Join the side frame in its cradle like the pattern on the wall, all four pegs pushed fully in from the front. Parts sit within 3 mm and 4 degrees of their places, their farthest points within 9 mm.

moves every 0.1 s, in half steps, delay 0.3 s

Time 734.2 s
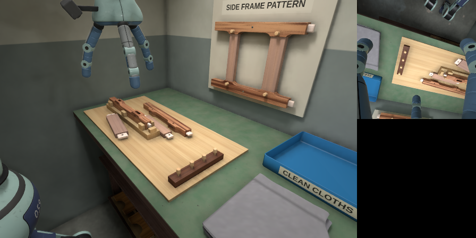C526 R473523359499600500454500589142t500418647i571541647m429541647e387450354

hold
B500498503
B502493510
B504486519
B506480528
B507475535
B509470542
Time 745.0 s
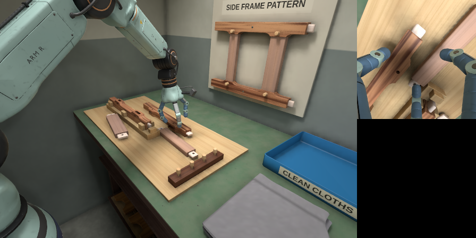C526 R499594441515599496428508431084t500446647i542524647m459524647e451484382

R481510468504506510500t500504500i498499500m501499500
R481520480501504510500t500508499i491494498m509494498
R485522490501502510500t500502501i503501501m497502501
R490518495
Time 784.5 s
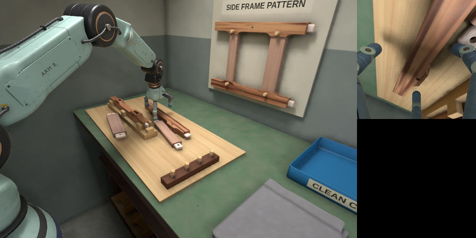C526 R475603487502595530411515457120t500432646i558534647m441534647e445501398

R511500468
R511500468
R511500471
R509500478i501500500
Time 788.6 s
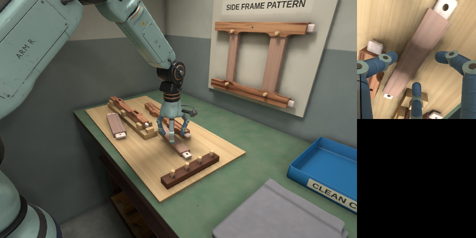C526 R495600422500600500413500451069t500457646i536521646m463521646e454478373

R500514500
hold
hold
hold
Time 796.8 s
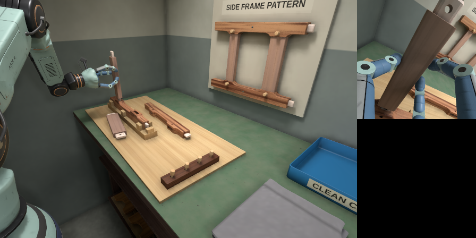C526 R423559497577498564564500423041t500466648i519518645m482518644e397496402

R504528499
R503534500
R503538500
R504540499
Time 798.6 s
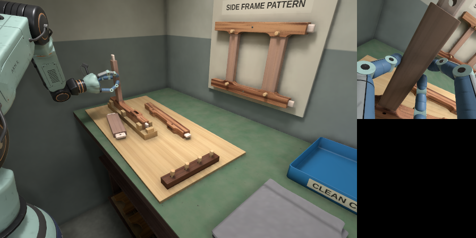C526 R423565497577497564564500423038t500466648i517517644m489518643e396501405

R501508499t500498500i502501500m498501500
R501500499t500496500i504501500m496502500
Rt500491499i512504501m484505502
R500498500t500479498i527511501m470509503
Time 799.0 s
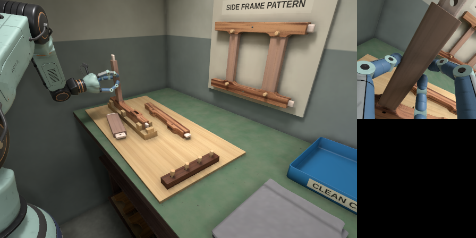C526 R423565497577498564564499423039t500465648i518518645m489519643e396500405

Rt500480498i529511501m469509503
R499500499t500488499i520507500m477506501
R497500497t500497500i509502500m488503500
R493500496t500501500m494501500
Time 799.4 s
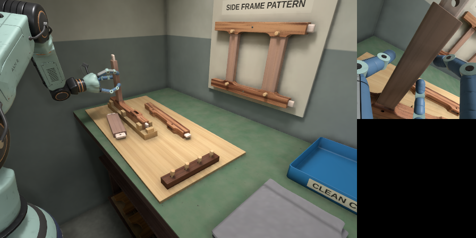C526 R423565497577500564564497423073t500449647i535525646m469525646e396499404

R485500487i501499500m497500500
R477502478t500501500
R475506471501504510500
R480512467502510520500
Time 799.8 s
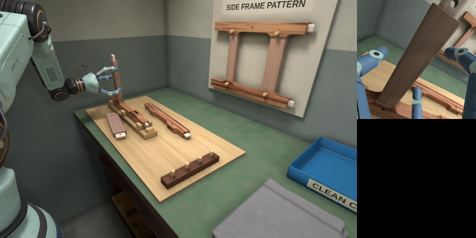C526 R422565496577500564563497423098t500442646i549529646m452529646e396499404

R485518461505518531500
R495522460506526541500
R503522459506532550500
R507524461504534551500
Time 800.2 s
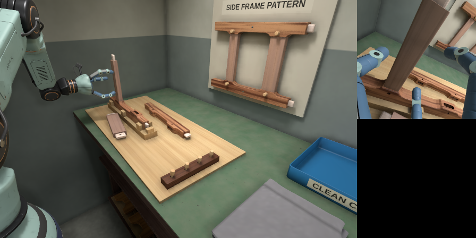C526 R417567489580507560560504420098t500443646i549528646m451529646e393496402

R508524462504534551500
R511524462503536552500
R512522464503538552500
R511522465503538550500
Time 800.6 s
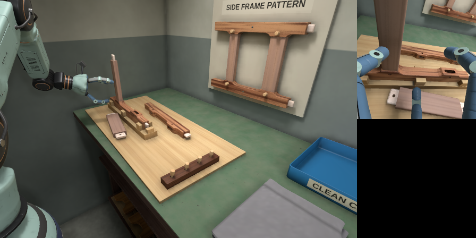C526 R418571481585530544538523410098t500443646i549528646m451529646e392491398

R511524468502536548500
R512522469504538548500
R512522469504540548500
R511524468503538550500
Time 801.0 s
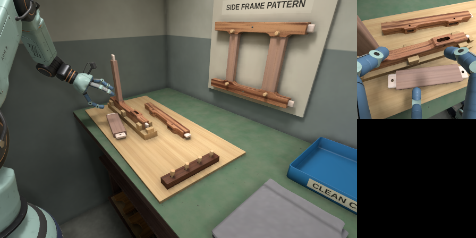C526 R420578471575564520495535406098t500443647i549528646m451529646e397485395

R511524471504538548500
R512524469504542548500
R514526471503542547500
R513526473504542545500
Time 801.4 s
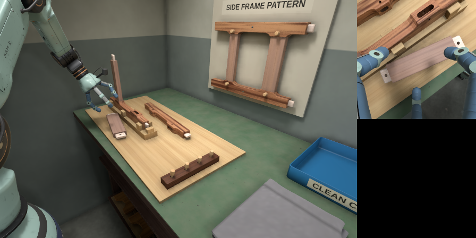C526 R422584463550586504457529415098t500443647i549528646m451529646e406480392

R515526478505542540500
R516526482505540534500
R516526488505534526500
R516526491504526518500
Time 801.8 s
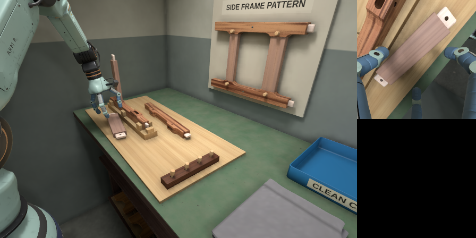C526 R424590457518598497425512436098t500443647i549528646m451529646e416477389

R509530495504514510500
R503534497
R500524500
hold
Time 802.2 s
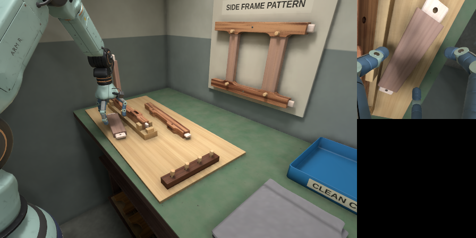C526 R426595454502600498411501454098t500443647i549528646m451529646e423478388

R500500500
hold
hold
R500508500
R500518500
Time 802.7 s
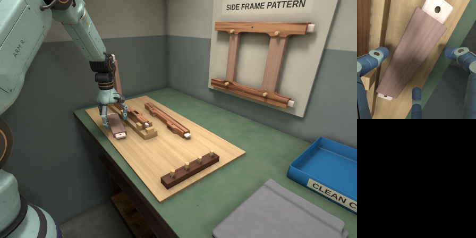C526 R426600454500600499410500456098t500443647i549528646m451529646e424479390

R500526500
R500528500
R500522500
R500516500
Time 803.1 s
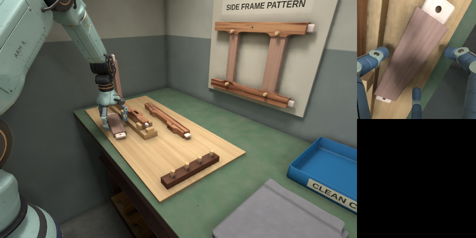C526 R426603454500600499410500456098t500443647i549528646m451529646e424480390

R500508500
hold
hold
R500500500t500512500i491495500m508495500
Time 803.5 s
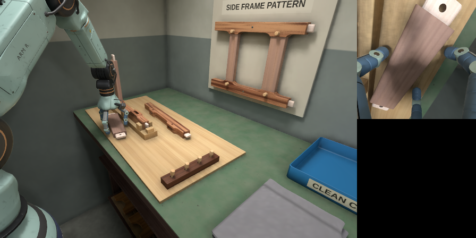C526 R426607454500600499410500456098t500443647i549528646m451529646e424483393

Rt500519500i488493500m512493500
Rt500517500i488493501m512493501
Rt500519499i490494501m510494501
Rt500520497i490492500m510493500
Rt500523494m510492499
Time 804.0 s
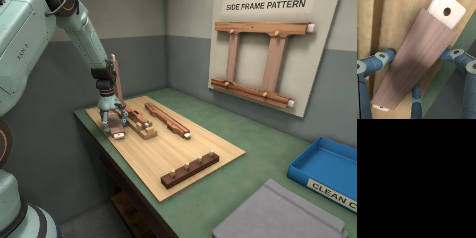C526 R426607454500600499410500456083t500452647i543525646m457525646e424483393

Rt500524494
Ri492490499m508491499
Rt500523493
Rt500523493
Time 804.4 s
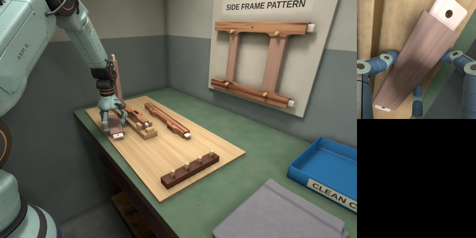C526 R426607454500600499410500456076t500459647i541528648m461526648e424483393

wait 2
R497504500t500501500i499494499m498496499
R496504498
R494504497
R494498497t500502499i498494499
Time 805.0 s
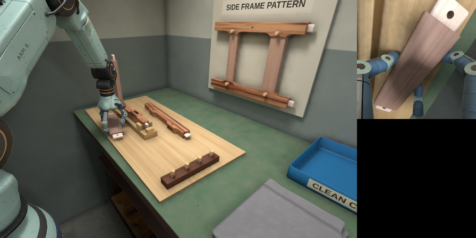C526 R426607454500600499410500456076t500460647i541529648m461528648e424483393

R496484498t500502499i497495500
R499468499499498499500t500502499
R500454494497488491500t500501499
R502446490493476481500i497496500
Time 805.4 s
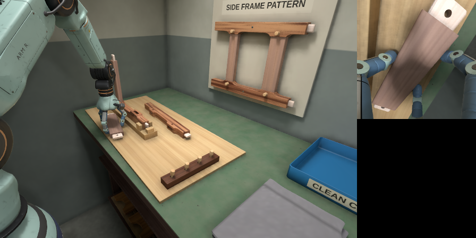C526 R425607454500600499410500456078t500456647i541526647m460525647e424483392

R509440489492466471500t500501500
R517436492491460462500t500501500i496496500
R523436495491458456500t500505499i495496499m506496499
R528438498493458452500t500515497i483489496m519489496
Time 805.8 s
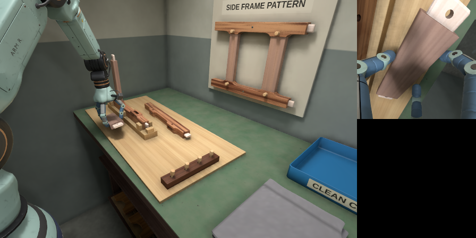C526 R426596452510599497417507444078t500454647i540525647m459524647e421478389

R531442501493460449500t500525493i473484490m530483490
R532444502494460450500t500504501i497498501m503498501
R534444504493460449500t500500503i501501503m499501503
R532444505493462449500t500497504i504502505m496502505
